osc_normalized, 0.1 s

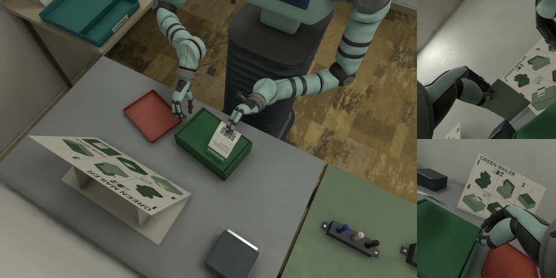R 476 -110 142, 18 35 -92, 97 -22 11, 16, tips 13 25 104, 18 54 105, 3 55 105. L 478 51 177, 90 -8 -42, -42 7 -91, 0, tips 13 -35 103, 17 -42 105, 3 -43 104. Base. Camera 891 225 983, -39 -24 -89, -51 86 -1

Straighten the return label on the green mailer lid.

[0.000, 0.000, 0.000, 0.000, 0.000, 0.000, 0.59, 0.000, 0.000, 0.000, 0.000, 0.000, 0.000, 0.000, 0.000, 0.000, -0.039, -0.122, -0.018, -0.003, -0.028, -0.008, 1.00, 0.000, 0.000, 0.000, 0.000, 0.000, 0.000, 0.000, 0.000, 0.000, 0.000, 0.000, 0.000]
